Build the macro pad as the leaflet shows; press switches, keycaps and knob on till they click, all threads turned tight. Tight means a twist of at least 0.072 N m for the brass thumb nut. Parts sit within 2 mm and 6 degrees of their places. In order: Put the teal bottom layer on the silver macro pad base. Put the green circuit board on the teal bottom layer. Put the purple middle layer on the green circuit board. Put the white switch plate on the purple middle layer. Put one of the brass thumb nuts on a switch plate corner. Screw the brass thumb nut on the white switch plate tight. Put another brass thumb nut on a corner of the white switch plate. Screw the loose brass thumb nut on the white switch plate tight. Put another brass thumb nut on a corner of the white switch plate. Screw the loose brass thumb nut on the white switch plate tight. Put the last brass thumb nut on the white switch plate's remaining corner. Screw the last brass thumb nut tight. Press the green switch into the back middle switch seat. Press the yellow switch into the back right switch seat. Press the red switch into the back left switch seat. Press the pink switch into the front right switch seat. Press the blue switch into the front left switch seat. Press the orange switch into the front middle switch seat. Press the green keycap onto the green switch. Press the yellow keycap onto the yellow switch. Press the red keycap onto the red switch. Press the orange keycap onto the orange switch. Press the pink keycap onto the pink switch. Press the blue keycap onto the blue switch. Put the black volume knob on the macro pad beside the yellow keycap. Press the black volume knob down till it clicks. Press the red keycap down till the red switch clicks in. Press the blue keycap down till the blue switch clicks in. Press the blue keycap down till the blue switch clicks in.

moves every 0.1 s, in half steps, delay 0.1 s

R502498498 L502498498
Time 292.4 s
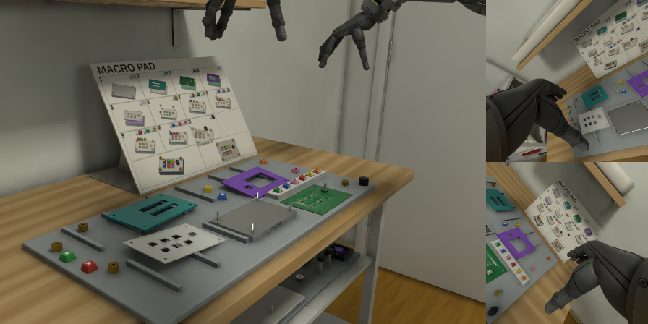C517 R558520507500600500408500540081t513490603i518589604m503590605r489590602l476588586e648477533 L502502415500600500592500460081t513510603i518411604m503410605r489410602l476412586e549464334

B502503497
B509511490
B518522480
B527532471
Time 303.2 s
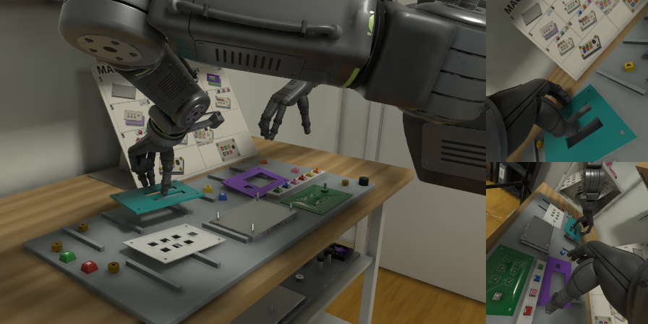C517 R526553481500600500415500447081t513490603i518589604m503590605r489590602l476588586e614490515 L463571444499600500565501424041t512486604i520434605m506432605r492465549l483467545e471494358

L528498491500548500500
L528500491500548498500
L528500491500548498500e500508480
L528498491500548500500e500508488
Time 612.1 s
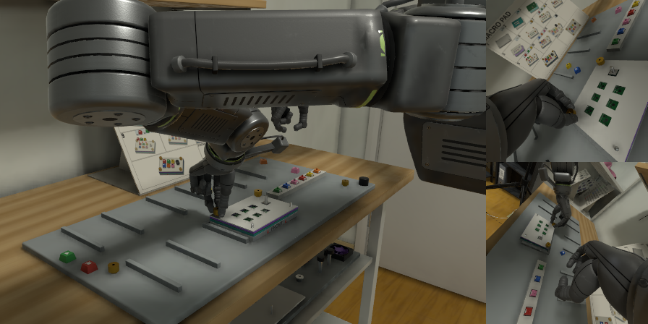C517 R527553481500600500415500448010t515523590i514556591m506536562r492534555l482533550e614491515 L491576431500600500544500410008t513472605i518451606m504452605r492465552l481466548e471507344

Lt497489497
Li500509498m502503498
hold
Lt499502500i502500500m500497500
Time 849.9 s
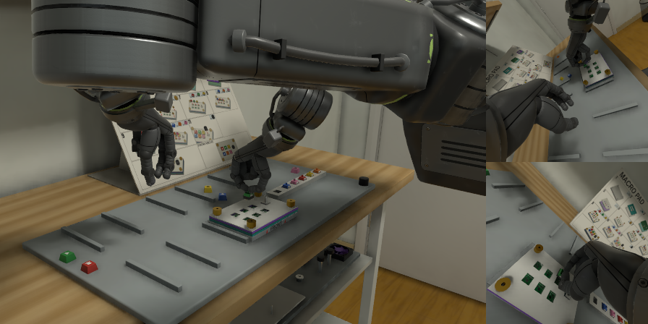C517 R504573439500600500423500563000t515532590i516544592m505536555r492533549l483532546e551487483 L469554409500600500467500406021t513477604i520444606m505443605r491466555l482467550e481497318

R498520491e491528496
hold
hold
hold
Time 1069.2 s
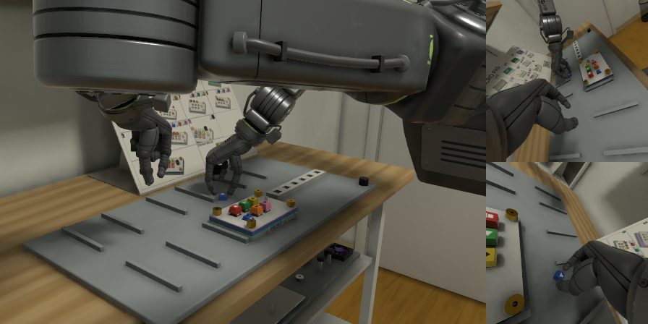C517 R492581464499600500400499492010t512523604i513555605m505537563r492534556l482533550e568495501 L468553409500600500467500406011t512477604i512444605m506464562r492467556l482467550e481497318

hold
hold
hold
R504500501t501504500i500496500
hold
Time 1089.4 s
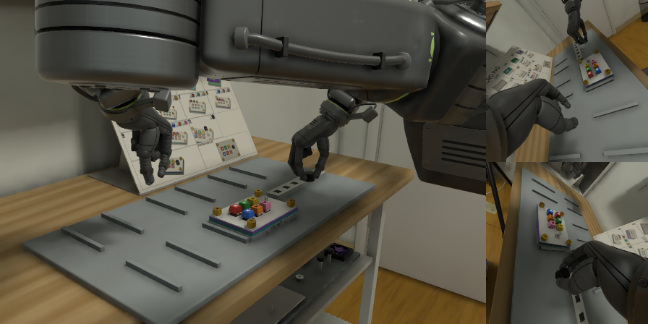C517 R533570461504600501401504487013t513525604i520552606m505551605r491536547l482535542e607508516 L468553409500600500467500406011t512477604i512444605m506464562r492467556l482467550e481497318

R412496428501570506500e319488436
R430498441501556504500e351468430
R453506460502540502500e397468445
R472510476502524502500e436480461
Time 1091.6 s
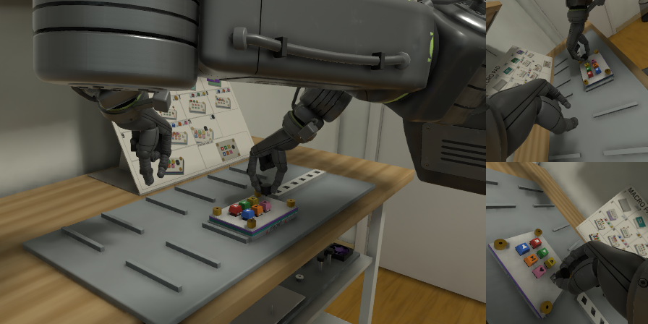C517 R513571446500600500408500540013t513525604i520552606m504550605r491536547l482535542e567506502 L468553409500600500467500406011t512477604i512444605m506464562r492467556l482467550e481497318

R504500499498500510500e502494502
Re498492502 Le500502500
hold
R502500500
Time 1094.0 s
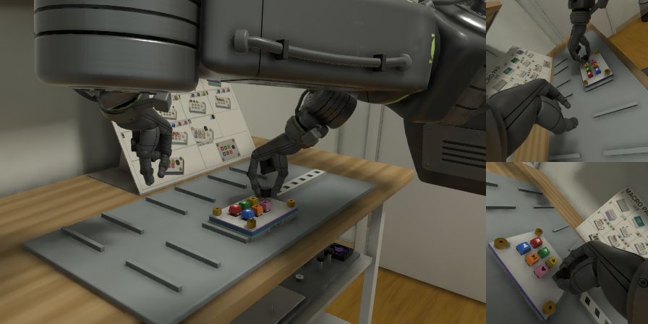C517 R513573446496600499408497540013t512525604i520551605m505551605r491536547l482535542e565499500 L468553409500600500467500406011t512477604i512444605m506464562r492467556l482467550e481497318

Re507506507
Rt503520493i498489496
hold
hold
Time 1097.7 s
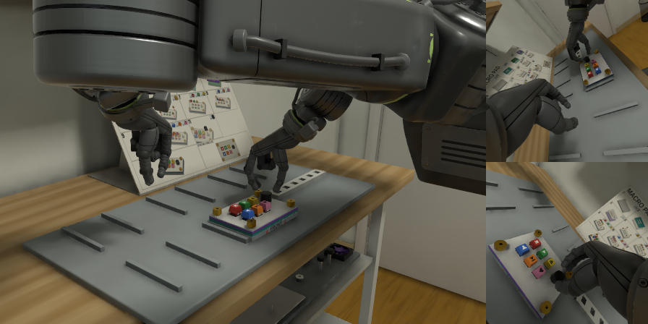C517 R513571446500600500408500540024t512521604i520557605m506558605r492534556l482533550e564491497 L468553409500600500467500406011t512477604i512444605m506464562r492467556l482467550e481497318

Rt500504500i500495500m500495500
Rt500504500i500495500m500495500
Rt500504500i500495500m500495500
Rt500504500i500495500m500495500
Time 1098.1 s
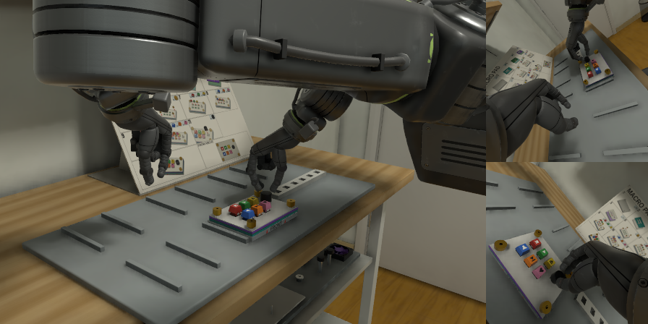C517 R513571446500600500408500540012t513526604i520551605m506551605r492534556l482533550e564491497 L468553409500600500467500406011t512477604i512444605m506464562r492467556l482467550e481497318

Rt500504500i500494500m500495500
Rt500505500i500494500m500495500
Rt500505500i500494500m500495500
Rt500505500m500496500
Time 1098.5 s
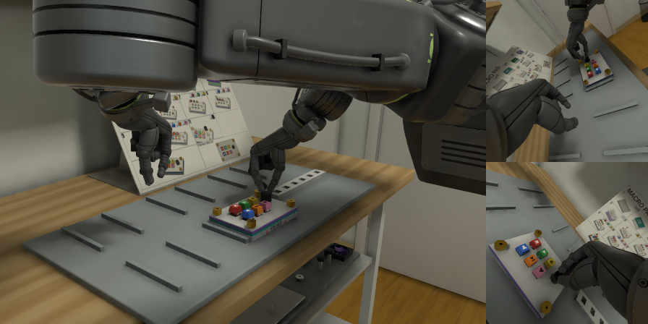C517 R513571446500600500408500540001t513531605i520545606m506545605r492534556l482533550e564491497 L468553409500600500467500406011t512477604i512444605m506464562r492467556l482467550e481497318

Rt500505500
Rt500506498i499496499m499497499r500500499l500500499
Rt502517492i497491496m499491495r500500498l500500498
Rt501513494i498493497m499493496r500500497l501500498
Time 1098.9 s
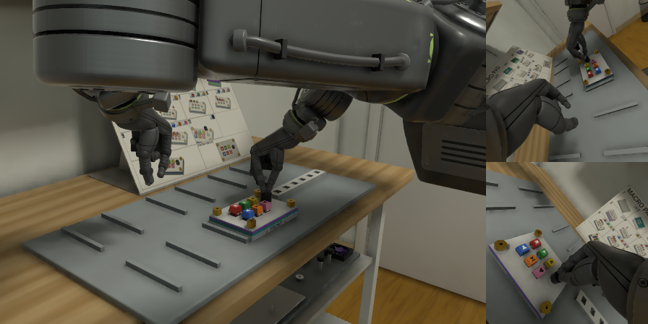C517 R513571446500600500408500540000t512535605i520542605m505543605r492534555l482533550e564491497 L468553409500600500467500406011t512477604i512444605m506464562r492467556l482467550e481497318

Rt501509497i499496498m499495498l501500498
Rt501504499i501500500m499498500r500500498l501500498
R502502500t501504499m499499500r500500498l500500498
R502506502i500501500r500500498l500500498
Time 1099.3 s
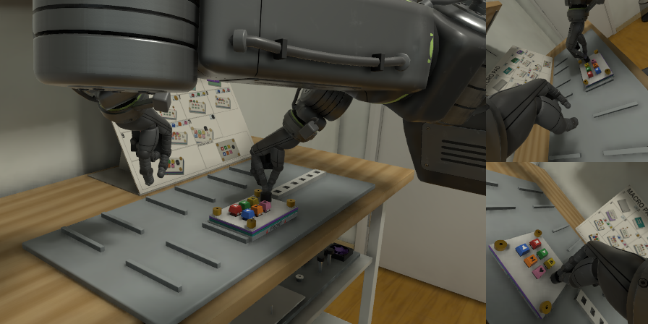C517 R513571446500600500408500540000t512535604i520539605m505541605r492534552l483533547e564491497 L468553409500600500467500406011t512477604i512444605m506464562r492467556l482467550e481497318

R502508502t500504499i500501500m500499499r500501499l500501499
R502510500
R502512500t501511496i499497499m500496498
R502516500t504523490i497491496m499490494
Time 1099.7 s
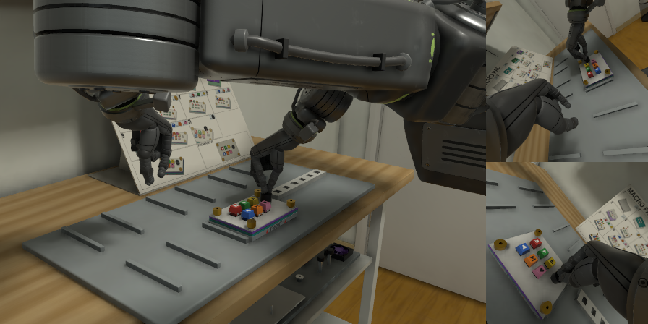C517 R513571446500600500408500540000t512535604i520540605m505542605r492534551l482534546e564492497 L468553408500600500467500406011t512477604i512444605m506464562r492467556l482467550e481497318

R502518502t506533481i495486492m498485490r500501499l500500499
R500516502t505530484i496488494m498487492r500501498l500500498
Rt504526486i497490495m498489493
Rt505527484i496490494m498488492r500501498l500501499
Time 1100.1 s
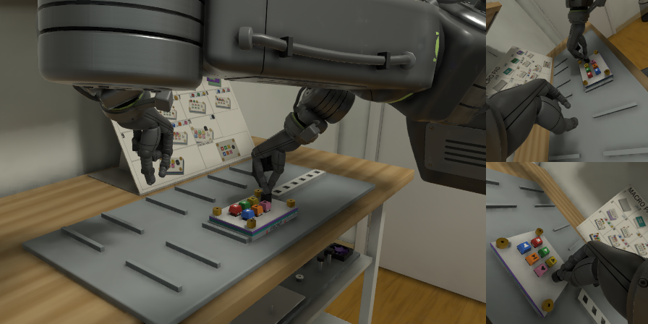C517 R513572446500600500408500540000t512538604i519538604m505540604r492535550l482534545e563492497 L469553408500600500467500406011t512477604i512444605m506464562r492467556l482467550e481497319

R498500502t504525486i496490494m498489493
Rt505528483i496488493m498487492
R498500502t505530481i495487493m498486491r499500499l500500499
R502500500i495488493m498486490l500500499
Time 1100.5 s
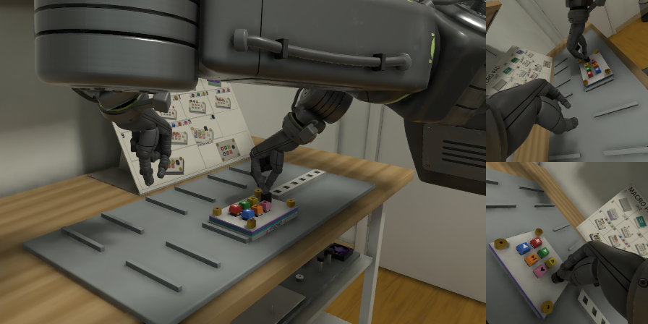C517 R513572446500600500408500540000t513540603i520538604m505540604r492536548l482535544e563492497 L468554409500600500467500406011t512477604i512444605m506464562r492467556l482467550e481497319

Rt505528481m498486491r500500499
Rt504527481i497488493m497487491
Rt504525482i498490494m498488492 Lt500505500i500496500
R502500500t501507494i502503501m498503499r500500501l500500501 Lt500510500i500490500
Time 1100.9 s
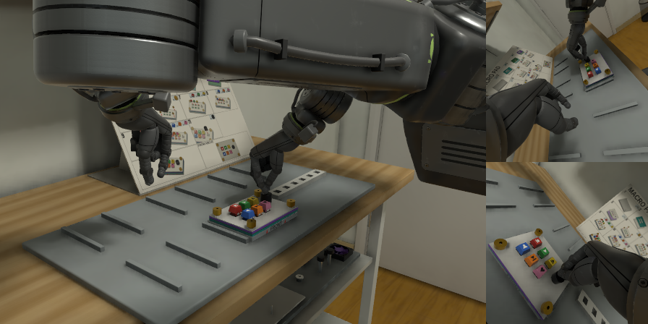C517 R513572446500600500408500540000t512541602i518538604m505540604r492536548l482535543e563493497 L468553409500600500467500406011t512477604i512444605m506464562r492467556l482467550e481497318

Rt499477502i506527505m500523504r500499503l501499504 Lt500515500i500485500
Rt499462501i506536504m499533504r500498507l501498506 Lt500516500i500484500
Rt499461502i505537503m499533503
Ri501521499m499520499l500499503
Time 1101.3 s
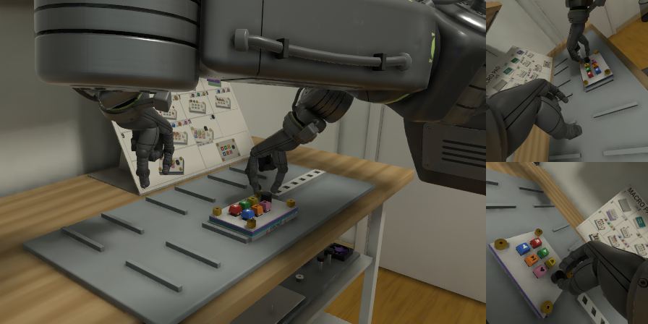C517 R513572446500600500408500540034t510517604i522563608m504564608r492534552l482533548e563492497 L468553409500600500467500406035t512493604i512427606m506464562r492467556l482467550e481497318

Rt501491499i499510498m500508498r500500502
Rl500500501
Rt501500501i498501499
Rm501499500
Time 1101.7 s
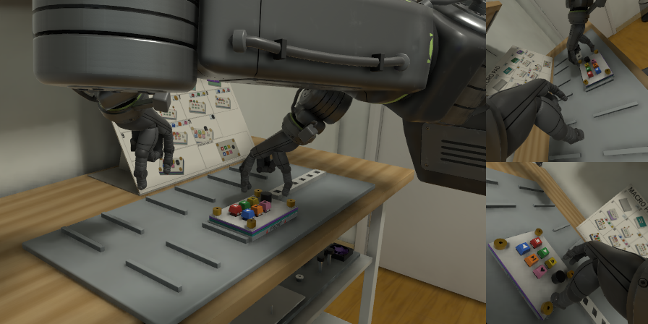C517 R513572446500600500408500540064t511502603i522579606m504577606r492534555l482533550e563493497 L468553409500600500467500406041t512497604i512424605m506464562r492467556l482467550e481497318

Rt501501501
Ri500499499
Ri500499499
Ri499499499m500499499
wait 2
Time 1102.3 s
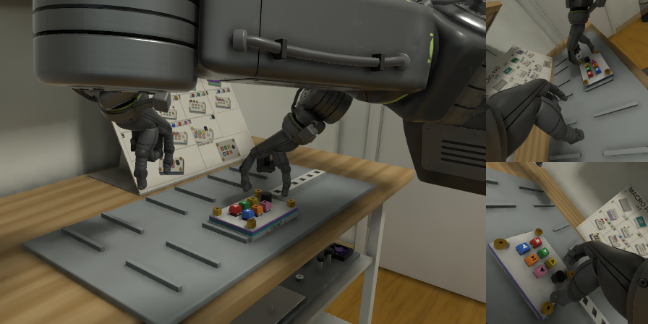C517 R513572446500600500408500540060t512502604i520575605m505575605r492534555l482533550e563493497 L468553409500600500467500406041t512497604i512424605m506464562r492467556l482467550e481497318

R502496500
R502486500
R505474505500498500500
R509462516500488500500
R516456534500476500500
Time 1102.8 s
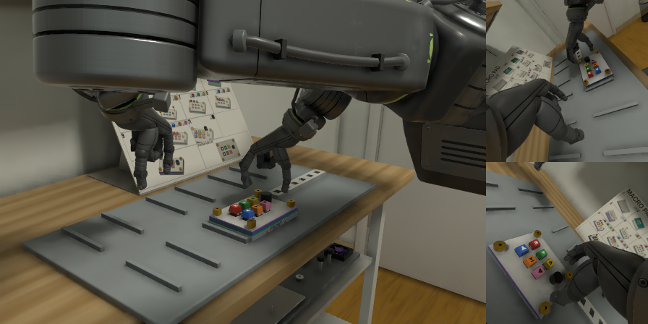C517 R513569446500600500408500539060t512502604i520575605m505575605r492534555l482533550e564491498 L468553409500600500467500406041t512497604i512424605m506464562r492467556l482467550e481497318

R524456554500458500500e592456549
R533458572500444500500e621454556
R538458585500434500500e642458554
R541458592500428500500e652478548
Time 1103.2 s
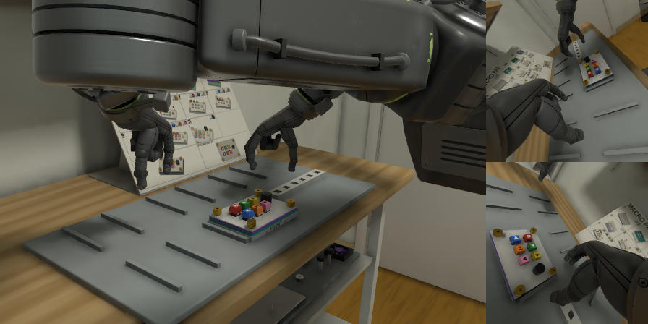C517 R517562456500600501401500515060t512502604i520575605m505575605r492534555l482533550e578484505 L468553409500600500467500406041t512497604i512424605m506464562r492467556l482467550e481497318

R541458592500428500500e647494539
R538460589498430500500e631512530
R533464582498436502500e608532523
R529470571498444502500e579538515
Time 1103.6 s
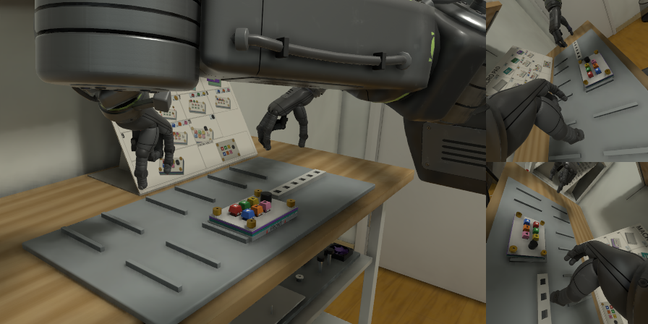C517 R524556471501600501404501473060t512502604i520575605m505575605r492534555l482533550e603482512 L468553409500600500467500406041t512497604i512424605m506464562r492467556l482467550e481497318

R522484553498456502500e553540512
R516496534500470500500e527528507
R509502516500484500500e509516504
R505502505
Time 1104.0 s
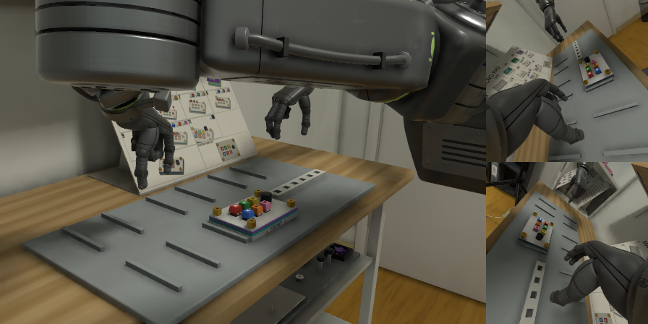C517 R527553480499600500413499450060t512502604i520575605m505575605r492534555l482533550e614488514 L468553409500600500467500406041t512497604i512424605m506464562r492467556l482467550e481497318

hold
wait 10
Ri500501500m500499500
Rt501497501i498505501m500488497
Rt501492500i496509500m499469482
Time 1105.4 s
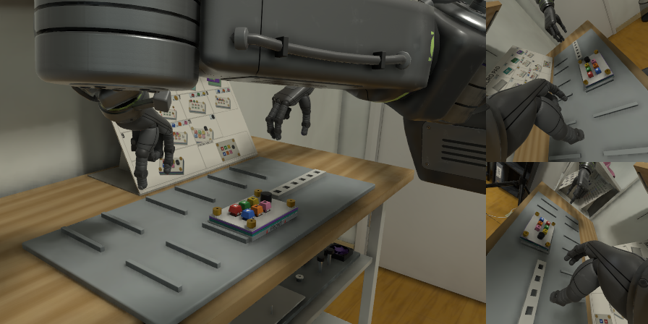C517 R527553481500600500414500449060t512502604i520576605m505575605r492534555l482533550e615489515 L468553409500600500467500406041t512497604i512424605m506464562r492467556l482467550e481497318

Rt500489499i494511499m500465467
Rt500490498i495508498m501475463
Rt500494499m501490474
hold
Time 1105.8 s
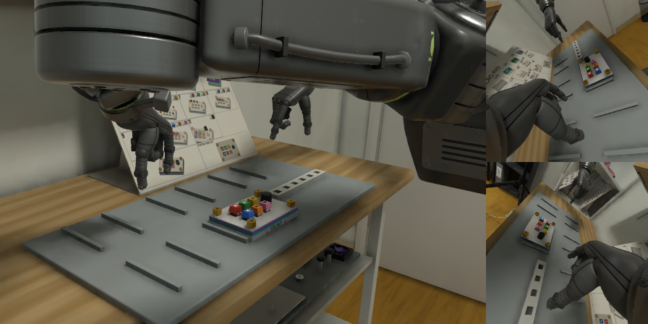C517 R527553481500600500414500449058t512492604i514588604m505539575r492534555l482533550e615489515 L468553409500600500467500406041t512497604i512424605m506464562r492467556l482467550e481497318

hold
hold
R496502489500508500500t500503501i499496501
R488506477500516500500t500504501i499495500
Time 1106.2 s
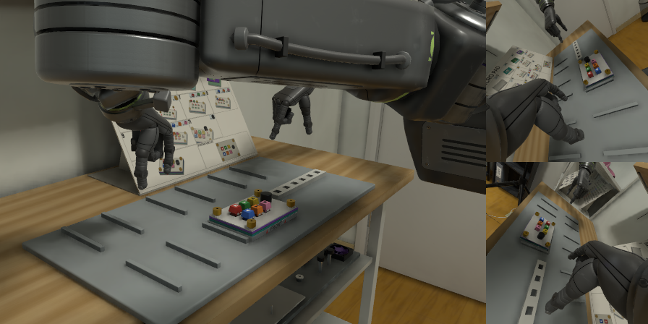C517 R527553481500600500414500449059t513490603i513586605m505537563r492534555l482533550e615489515 L468553409500600500467500406041t512497604i512424605m506464562r492467556l482467550e481497318

R476514457500530500500t500504501i500496500e454486495
R467520439502542498500t500505500i500499499e434490495
R457526418500556500500t500506500i500502499
R447528404500568500500t500505500i500503498
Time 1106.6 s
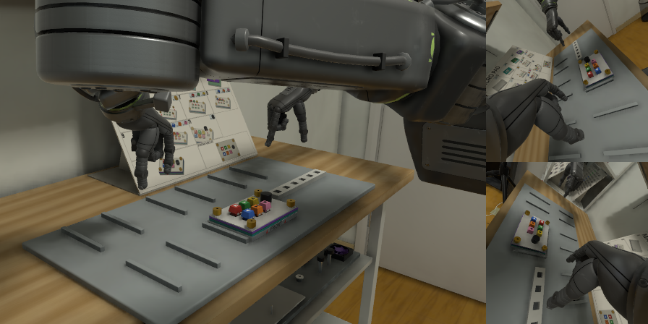C517 R523556473501600501406502466049t513495604i513577607m505536563r492534555l482533550e608487514 L468553409500600500467500406041t512497604i512424605m506464562r492467556l482467550e481497318

R441528395499574504500t500506500i500508498
R436530390501578504500t500506500e332538451
R436530388501578506500e323532425
R438530390501578504500t500505500e324514398
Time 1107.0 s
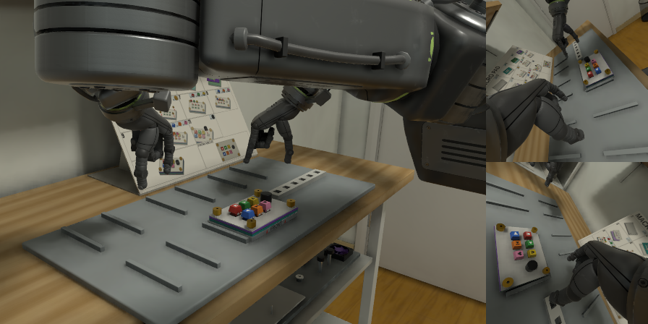C517 R513562456502600500400502509044t513503604i513583606m505536563r492534555l482533550e585491510 L468553409500600500467500406041t512497604i512424605m506464562r492467556l482467550e481497318

R443528395501574504500t500505500e342506383
R449526404501566504500e368510382
R460522423502554502500t500504500e400516395
R471520441502542502500t500503500e429508413
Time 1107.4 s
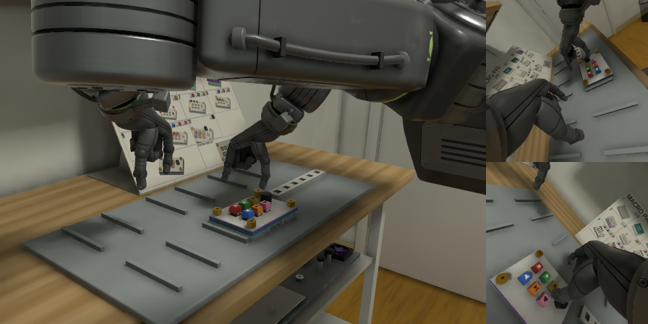C517 R502567439500600500413500549040t513508604i513584606m505536563r492534555l482533550e558493492 L468554408500600500467500406041t512497604i512424605m506464562r492467556l482467550e481497318

R483520462500528502500t500503500e454502434
R490518478500518502500
R498512489t500502500
Rt500502500
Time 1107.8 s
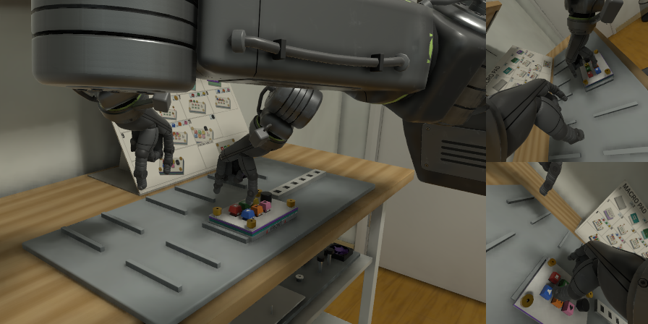C517 R499570432500600500422500563037t513511604i513584606m505536563r492534555l482533550e548494480 L468553409500600500467500406041t512497604i512424605m506464562r492467556l482467550e481497318

Rt500502500
Rt500502500
Rt500502500
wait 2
Rt500505500i500493502m500500499l500500499
Rt500498500i500499500m501500500l501500500
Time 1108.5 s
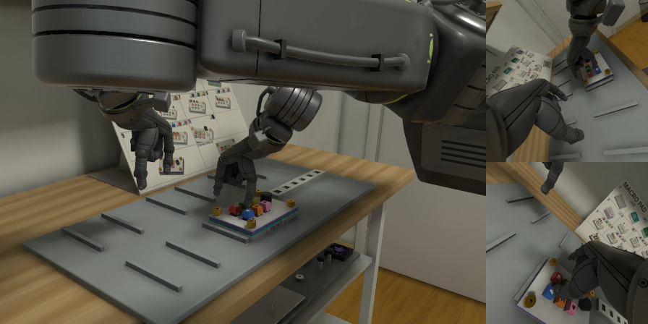C517 R499571432500600500423500563034t513514604i513584606m505536563r492534555l482533550e547495479 L468553409500600500467500406041t512497604i512424605m506464562r492467556l482467550e481497318

Rt500501500i500498499l501500500
Rt500501500i500502499l500500501
Rt500501500i500502499
Rt500502500i500503498m499500500
Rt500502500i500503498
Rt500503500i500508498
hold
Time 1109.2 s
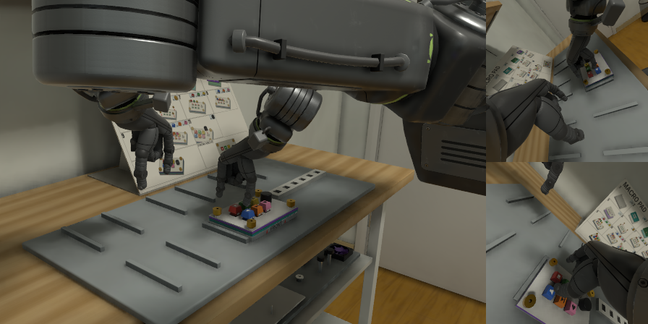C517 R499571432500600500423500563028t513516604i513577607m505536562r492534555l482533551e547495479 L468553409500600500467500406041t512497604i512424605m506464562r492467556l482467550e481497318

Rt500503500
hold
Rt500503500
hold
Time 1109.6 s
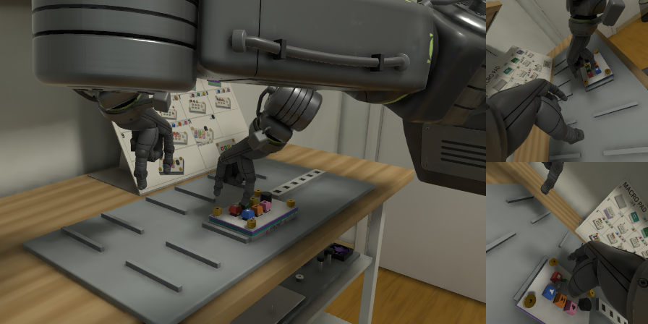C517 R499571432500600500423500563027t513520604i513583606m505536562r492534555l482533551e547495479 L468553409500600500467500406041t512497604i512424605m506464562r492467556l482467550e481497318

Rt500502500
Rt500502500
Rt500502500
hold
Rt500502500
Rt500502500
hold
Rt500502500
hold
R502500500
R502504500t500501500
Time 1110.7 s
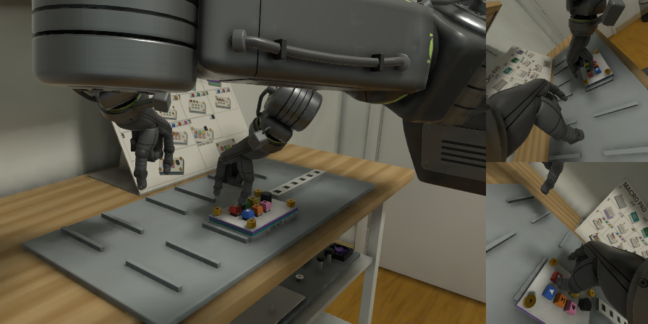C517 R499571432500600500423500563022t513526604i513584606m505536562r492534555l482533551e547495479 L468553409500600500467500406041t512497604i512424605m506464562r492467556l482467550e481497318

R502508500
R502510500
R502510500t499501500
R502512500
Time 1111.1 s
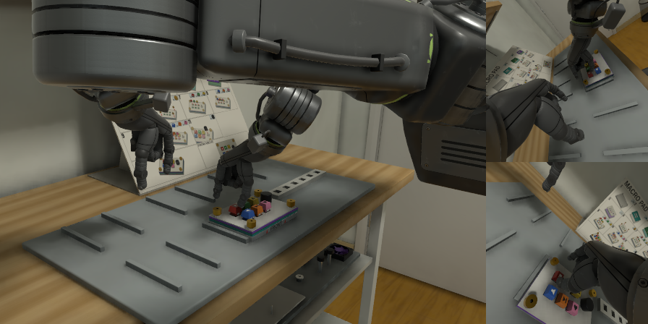C517 R498572432500600500423500563021t513526604i513584606m505536562r492534555l482533551e547495479 L468553409500600500467500406041t512497604i512424605m506464562r492467556l482467550e481497318

R502512500t500502500
R504512501t500500501
R504512501t501506498i500493502m500500499r500500499l500500499
Rt501507497i500492502m500500498r500500498l500500498
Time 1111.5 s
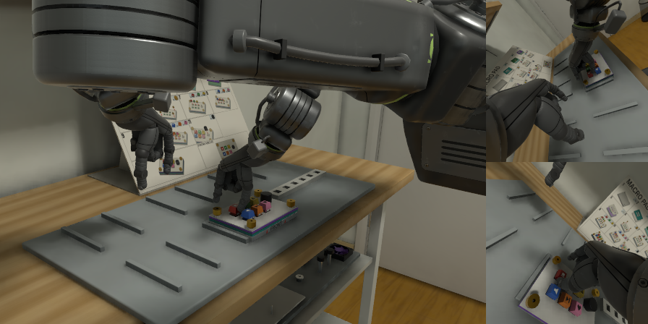C517 R498574432500600500423500563021t513526605i513584606m505536562r492534555l482533551e546497478 L468553409500600500467500406041t512497604i512424605m506464562r492467556l482467550e481497318

Rt501509497i500490502m500500497
R500500502500500500500t501509497i500493501r500500498l501500498
R500500502t501509497i500494500m500500498r500500498
Rt501510497i500495500m500500498l500501498
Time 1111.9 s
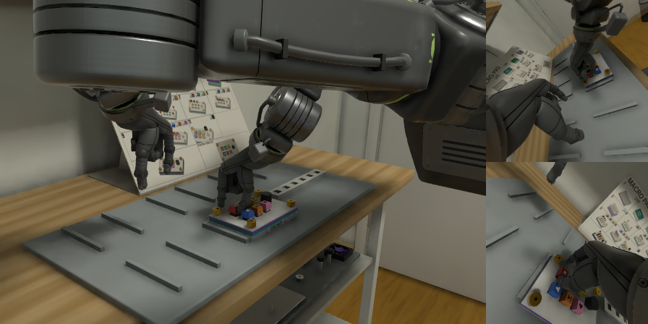C517 R499575431500600500423500563012t513529603i513572608m505536559r492534553l482533548e546498478 L468553409500600500467500406041t512497604i512424605m506464562r492467556l482467550e481497318

Rt501511497i500496500r500501498
Rt501511496i500496500
R499504504t502513495i501495500m500500499l500500499
R499506504t502513495i500495500
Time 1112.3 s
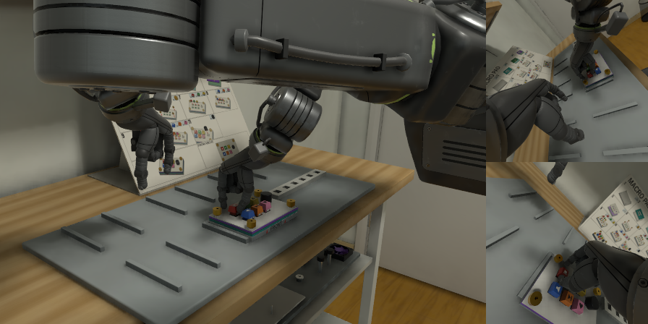C517 R499575431500600500423500563008t512531603i513567608m505536558r492535551l482534547e546498478 L468553408500600500467500406041t512497604i512424605m506464562r492467556l482467550e481497319

R499510504t502514495i500495500
R497510506t502515494i500495499m500501499r499500499l500500499e500514502
Rt502515494i500495499
Rt503516493i501495499
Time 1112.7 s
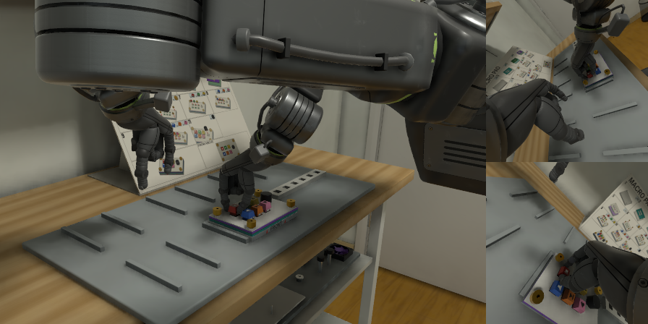C517 R499576431500600500422500563003t512533602i513560607m505537557r492535550l482534546e546499478 L469553408500600500467500406041t512497604i512424605m506464562r492467556l482467550e481497319

Rt503517493i500496500m500500499r500500499l500501499
Rt503518492i500496499
Rt503519491i500495499r500501499
Rt504520491i501494499
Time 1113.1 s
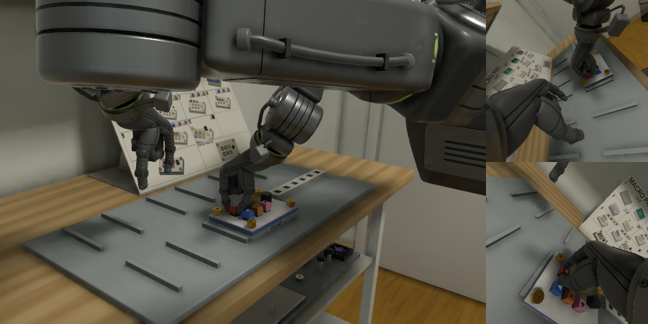C517 R499576431500600500422500563002t512533602i514558607m505537556r491535549l482534545e546499478 L469553408500600500467500406041t512497604i512424605m506464562r492467556l482467550e481497319

R496510507t504521490i501493499m500500499
R496512507i501491498r500500499
R496514507t504522489i501490498l501500499
Rt504523488i501489497m500500499
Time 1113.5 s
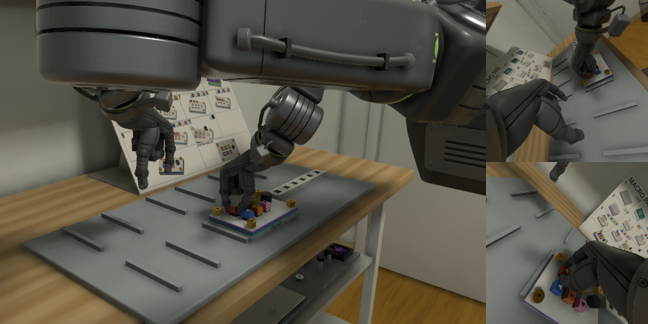C517 R499576431500600500422500563001t512534602i514557607m505537555r491535549l482535544e546499478 L469553408500600500467500406041t512497604i512424605m506464562r492467556l482467550e481497319

Rt504524487i501487497
Ri501486497r500501499
Rt504525486i501485496m500501499
R494512509i501484496
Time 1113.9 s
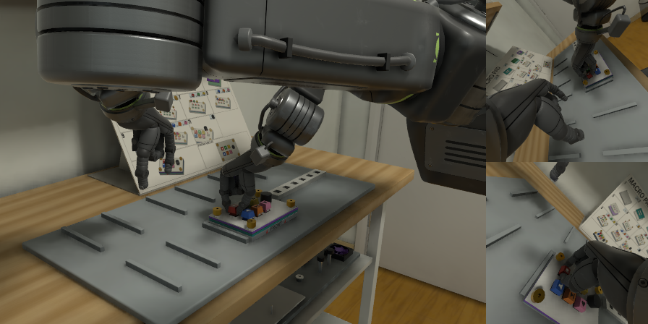C517 R499576431500600500422500563000t512535602i514558607m505537554r491536548l482535544e546500478 L469553408500600500467500406041t512497604i512424605m506464562r492467556l482467550e481497319

R494510509t503518491i501488497m500500499
R494502509t501506498i500497500m500499500
R494492509t500499500i500501500m500499501
R496482507i500502500
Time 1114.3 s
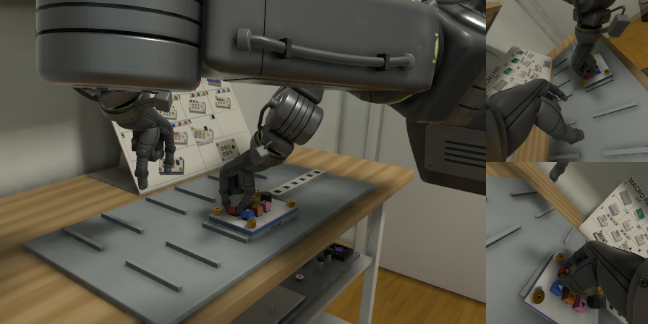C517 R499576431500600500422500563002t512532602i514557607m505537553r491536548l482535544e546500478 L469553408500600500467500406041t512497604i512424605m506464562r492467556l482467550e481497319

R499478506t500501499i500504500e504478503
R502480502t500502499i500504500
R502484500t500497499i500505499m500500502r500500501l500500501
R504482499t501487501i500507499m500500505r500500503l500498502
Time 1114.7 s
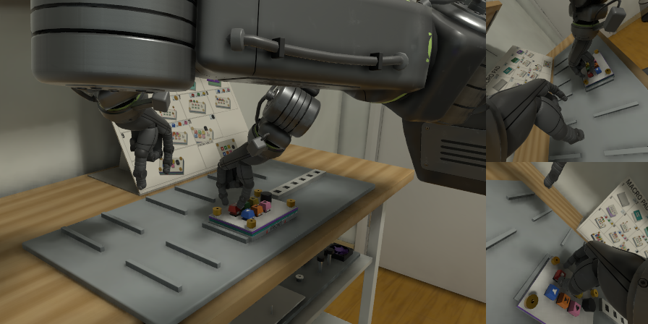C517 R498573432500600500423500563008t512529603i514561607m505537554r491536548l482535544e547497479 L468553409500600500467500406041t512497604i512424605m506464562r492467556l482467550e481497319

R506474503500496500500t501480502i500510499m500500505r500498505l500499504e506474501
R513462517500488500500t500478502i499513499m500500505r500499503e521452518
R521456537500474500500t500485501m500500504r500498503l500500502e539444538
R537458562500458500500r500499503l500500501e570448577
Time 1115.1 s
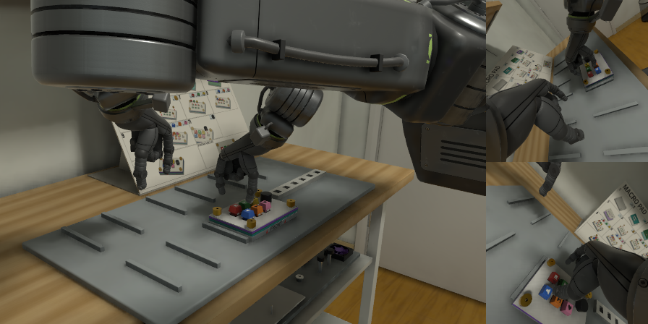C517 R499568433500600500420500560034t512509605i513573606m505537560r492535552l482533547e548493480 L468553409500600500467500406041t512497604i512424605m506464562r492467556l482467550e481497318

R549462583500442500500i500501500l500500501e601452599
R558464597500432500500l500500501
R563464604500426498500r500500501l500500501
R567464607500422498500r500500501l500500501e665464592
